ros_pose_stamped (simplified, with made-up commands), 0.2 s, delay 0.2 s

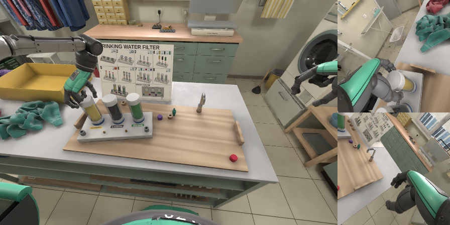R 459 -376 1130, 2 1 -100, 86 50 2, 44, tips 15 17 124, 24 76 125, 7 76 126, -10 40 66, -21 39 60. L 460 411 1031, 1 0 -100, 80 -60 0, 64, tips 15 -7 124, 24 -86 125, 7 -86 125, -10 -41 66, -21 -39 59. Base. Head 7 45. Camera 100 10 1392, 67 9 -74, 12 -99 -1
right_pose: {position: {x: 0.4595, y: -0.3765, z: 1.1301}, orientation: {x: 0.498, y: 0.867, z: 0.008, w: 0.006}}
right_gripper: {position: 0.0444}
right_thumb: {thumb_x: 0.0149, thumb_y: 0.0168, thumb_z: 0.1242}
right_index: {index_x: 0.0237, index_y: 0.0761, index_z: 0.1251}
right_middle: {middle_x: 0.0065, middle_y: 0.0763, middle_z: 0.1256}
right_ring: {ring_x: -0.0099, ring_y: 0.0402, ring_z: 0.0659}
right_little: {little_x: -0.0211, little_y: 0.0394, little_z: 0.0595}
left_pose: {position: {x: 0.4596, y: 0.4111, z: 1.0308}, orientation: {x: -0.895, y: -0.446, z: -0.004, w: 0.000}}
left_gripper: {position: 0.0640}
left_thumb: {thumb_x: 0.0151, thumb_y: -0.0072, thumb_z: 0.1245}
left_index: {index_x: 0.0242, index_y: -0.0864, index_z: 0.1252}
left_middle: {middle_x: 0.0065, middle_y: -0.0860, middle_z: 0.1254}
left_ring: {ring_x: -0.0096, ring_y: -0.0407, ring_z: 0.0660}
left_little: {little_x: -0.0213, little_y: -0.0393, little_z: 0.0594}
base: {forward: 0.0000, left: 0.0000, turn_left: 0.000}
head: {pan: 0.125, tilt: 0.784}

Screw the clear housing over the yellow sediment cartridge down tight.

right_pose: {position: {x: 0.4584, y: -0.3761, z: 1.1308}, orientation: {x: 0.498, y: 0.867, z: 0.008, w: 0.007}}
right_gripper: {position: 0.0446}
right_thumb: {thumb_x: 0.0152, thumb_y: 0.0163, thumb_z: 0.1238}
right_middle: {middle_x: 0.0065, middle_y: 0.0762, middle_z: 0.1256}
right_ring: {ring_x: -0.0100, ring_y: 0.0403, ring_z: 0.0659}
right_little: {little_x: -0.0216, little_y: 0.0386, little_z: 0.0596}
left_pose: {position: {x: 0.4585, y: 0.4114, z: 1.0312}, orientation: {x: -0.894, y: -0.448, z: -0.004, w: -0.001}}
left_gripper: {position: 0.0556}
left_thumb: {thumb_x: 0.0151, thumb_y: -0.0122, thumb_z: 0.1245}
left_index: {index_x: 0.0242, index_y: -0.0804, index_z: 0.1252}
left_middle: {middle_x: 0.0065, middle_y: -0.0810, middle_z: 0.1254}
left_ring: {ring_x: -0.0096, ring_y: -0.0402, ring_z: 0.0653}
left_little: {little_x: -0.0210, little_y: -0.0391, little_z: 0.0596}
base: {forward: 0.0000, left: 0.0001, turn_left: 0.000}
